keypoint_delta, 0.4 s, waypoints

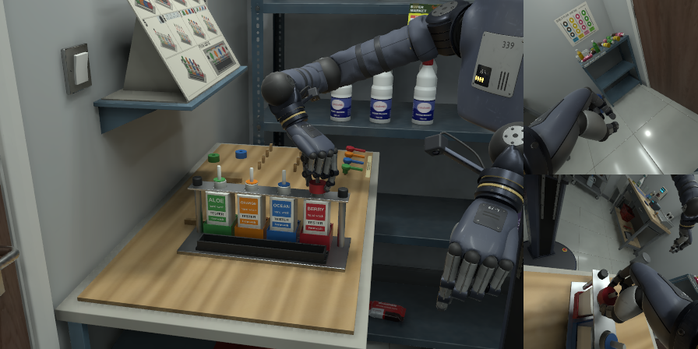R 120 448 1129, 0 100 -1, 73 -1 -69, 20, tips 15 21 125, 15 68 125, 7 45 63, -10 42 56, -22 42 51. L 234 408 624, -25 97 -3, 43 14 89, 0, tips 15 -37 124, 17 -57 126, 6 -44 74, -10 -40 66, -21 -39 60. Base. Camera 610, 0 35 94, 100 1 0

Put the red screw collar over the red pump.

R500501500511501491487501509t502516496i502486496m500500500r500501499l500500500 L500500500502501504498499496t500500500i500500500m500500500l501500500
